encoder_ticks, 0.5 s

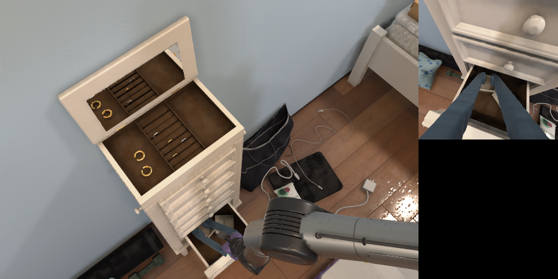R joints -37 113 66 26 -37 -1, 723 386 342, 60 12 -79, 21 -98 1, 19. Torso joints 343. Camera 385 515 1912, 37 -23 -90, -62 -79 -5
1628,3331,2802,2344,1632,2034,19,343

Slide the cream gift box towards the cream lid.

1608,3328,2854,2338,1587,2068,23,343
